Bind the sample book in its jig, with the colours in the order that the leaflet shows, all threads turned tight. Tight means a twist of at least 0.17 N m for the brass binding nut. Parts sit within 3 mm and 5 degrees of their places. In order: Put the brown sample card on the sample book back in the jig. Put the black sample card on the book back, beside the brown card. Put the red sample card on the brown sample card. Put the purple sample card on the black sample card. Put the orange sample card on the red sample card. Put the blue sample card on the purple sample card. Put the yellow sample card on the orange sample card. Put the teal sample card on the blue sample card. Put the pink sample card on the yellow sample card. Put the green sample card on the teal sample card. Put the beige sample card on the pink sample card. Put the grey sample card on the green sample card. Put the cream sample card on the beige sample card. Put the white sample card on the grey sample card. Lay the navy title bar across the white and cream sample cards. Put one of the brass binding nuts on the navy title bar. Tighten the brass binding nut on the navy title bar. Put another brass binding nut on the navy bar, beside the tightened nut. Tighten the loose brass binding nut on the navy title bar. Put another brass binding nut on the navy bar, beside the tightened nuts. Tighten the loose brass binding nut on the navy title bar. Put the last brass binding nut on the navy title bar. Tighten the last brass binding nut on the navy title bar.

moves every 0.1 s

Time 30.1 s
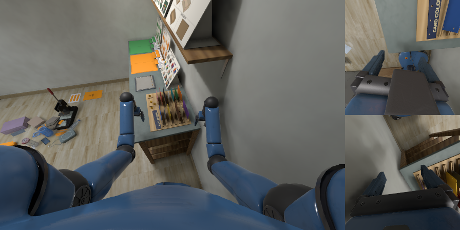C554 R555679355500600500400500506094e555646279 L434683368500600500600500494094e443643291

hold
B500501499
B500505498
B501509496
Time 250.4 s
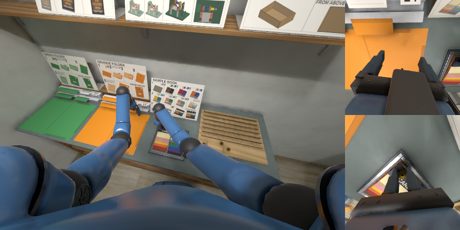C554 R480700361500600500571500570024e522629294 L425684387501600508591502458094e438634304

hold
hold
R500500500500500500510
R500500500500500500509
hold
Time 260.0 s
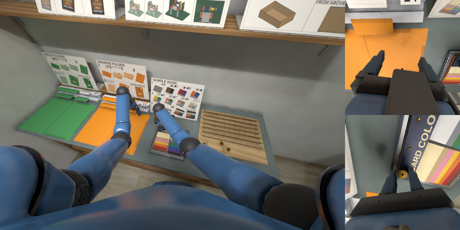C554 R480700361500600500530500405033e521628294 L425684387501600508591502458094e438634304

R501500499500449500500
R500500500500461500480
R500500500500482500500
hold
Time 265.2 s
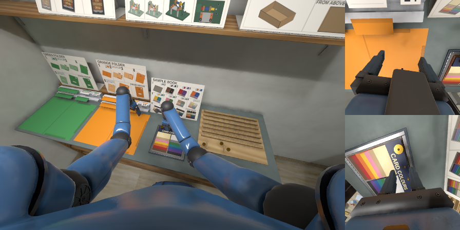C554 R496689356500600500532500595040e531638286 L425684387502600508591502458094e438634304

R551501482500488500500
R552502481500489500500
R552502481499490499500
R551502482499490499500
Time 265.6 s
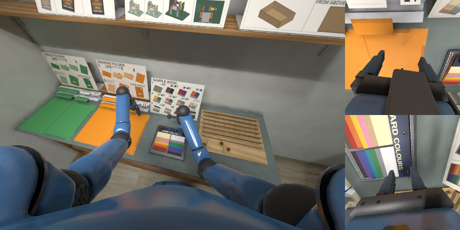C554 R516690349500600500517500598041e543647275 L425684387501600508591502458094e438634304

R551502482500491499500
R552501481500492499500
R552501481499493500500
R551502482499493500500
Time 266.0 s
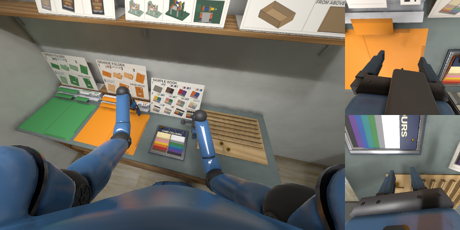C554 R541690339499600500503500600041e551652264 L425684387501600508591502458094e438634304

R551502482500494499500
R551501482500495499500
R551501482500495499500
R551501482500496499500
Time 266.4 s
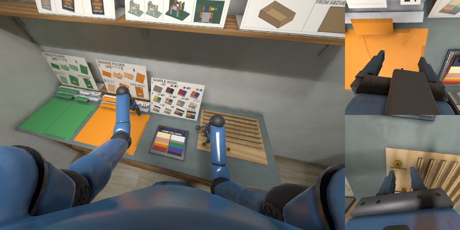C554 R564691331500600500495500600041e556654255 L425684387502600508591502458094e438634304

R552502482500496499500
R552504482499497500500
R551507482499497500500
R549511483500497499500
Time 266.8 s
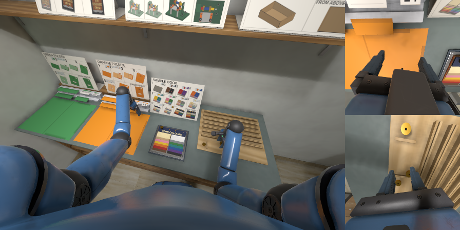C554 R584692324499600500490500600041e559654251 L425684387501600508591502458094e438634304

R543513485500497499500
R535513487500497499500
R525509491500498499500
R515506494
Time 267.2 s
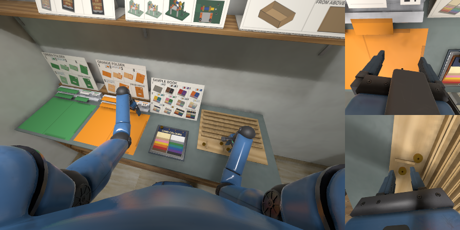C554 R600698318499600500486500599041e561654250 L425684387501600508591502458094e438634304

R507503498500499499500
hold
hold
R500501500
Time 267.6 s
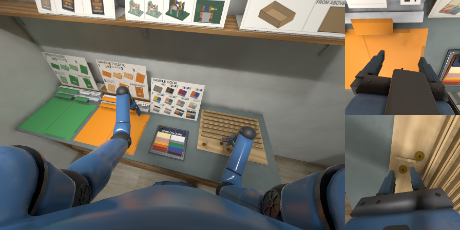C554 R601698318500600500485500599041e561654250 L425684387501600508591502458094e438634304

R500506500
R500512500
R500515501
R500515501
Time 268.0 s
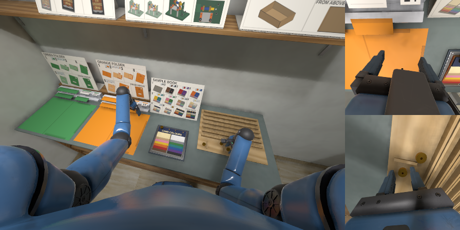C554 R601703318500600500485500599041e561654250 L425684387501600508591502458094e438634304

R500509500
hold
hold
R500499500500501500472
hold
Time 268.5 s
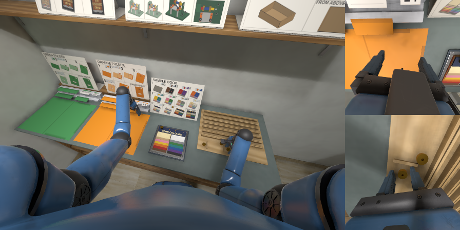C554 R601705318500600500485500599041e561654250 L425684387501600508591502458094e438634304

hold
hold
hold
hold
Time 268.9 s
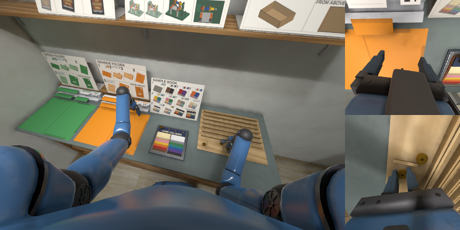C554 R601705318500600500486500599023e561654250 L425684387501600508591502458094e438634304

hold
hold
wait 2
R500481500500483500500
R498464501500466500500
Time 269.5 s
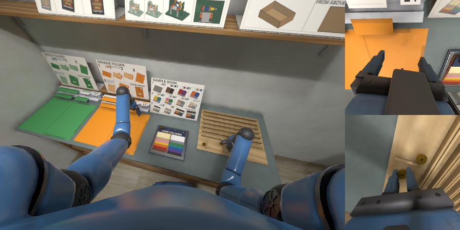C554 R601700319500600500469500595022e561654250 L425684387501600508591502458094e438634304

R488463504500458500500
R476471508500454500500
R467484512499451500500
R461495515499449500500
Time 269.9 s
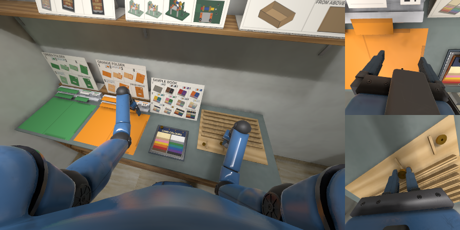C554 R589690323501600499413501550022e560654252 L425684387501600508591502458094e438634304

R459499515500448501500
R460500515500448501500
R460500515500449501500
R459499515500449501500
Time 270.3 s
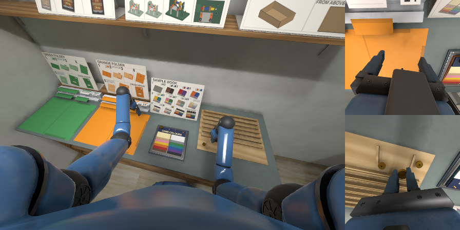C554 R571690330501600499404500473022e558654254 L425684387501600508591502458094e438634304

R459499514500449501500
R460500514500449501500
R460500515501450501500
R459499515500450501500
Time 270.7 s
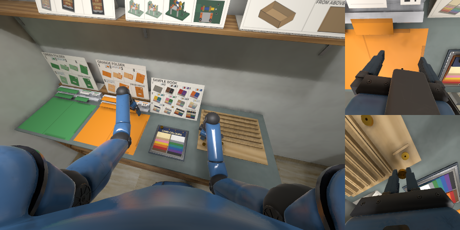C554 R555690335500600500443500418022e555653259 L425684387501600508591502458094e438634304

R460499515500450501500
R460500514500451501500
R460499514500452501500
R459499515501452501500
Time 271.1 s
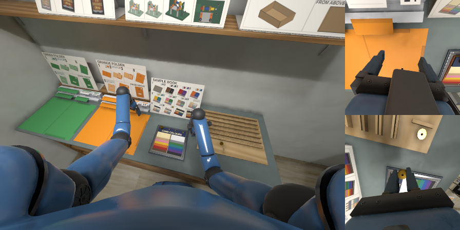C554 R535690343500600499525499403022e550651266 L425684387501600508591502458094e438634304

R459499515501452501500
R460499514500453500500
R460499515500454500500
R460500515500454501500
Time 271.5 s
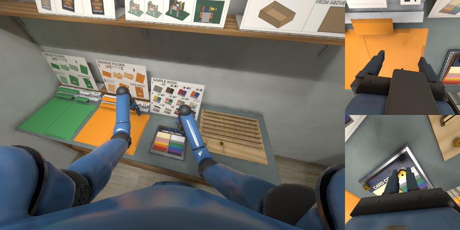C554 R517690350501600499583499445022e543647275 L425684387501600508591502458094e438634304

R460500514500454501500
R459500514500454501500
R459501515501455501500
R462501514501459501500
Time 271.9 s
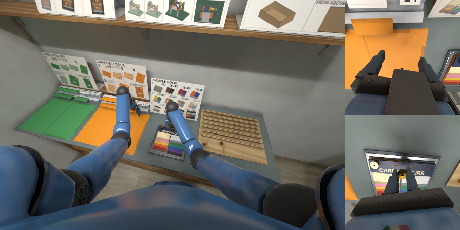C554 R498690357501600500599500511022e534641284 L425684387501600508591502458094e438634304

R477502508500475501500
R494503502500492500500
R501503499
R501503499
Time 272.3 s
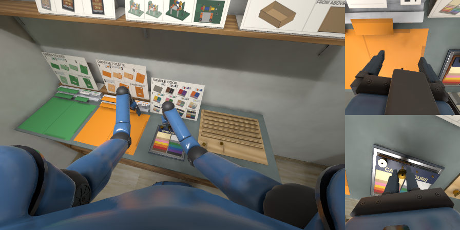C554 R495692358501600500597500526022e531638287 L425684387501600508591502458094e438634304

hold
hold
hold
R500506500
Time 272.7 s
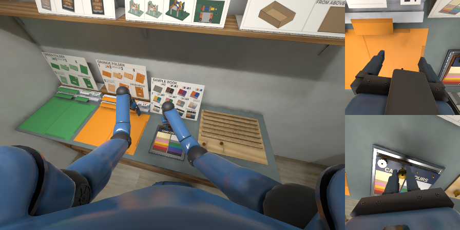C554 R495692358501600500597500526022e531638287 L425684387501600508591502458094e438634304

R501513499
R501513499
R500509500
R500506500
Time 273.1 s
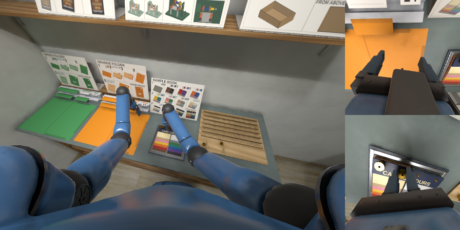C554 R495698358501600500597500525022e531638287 L425684387501600508591502458094e438634304

R500505500
hold
R500500500
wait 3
R500500500
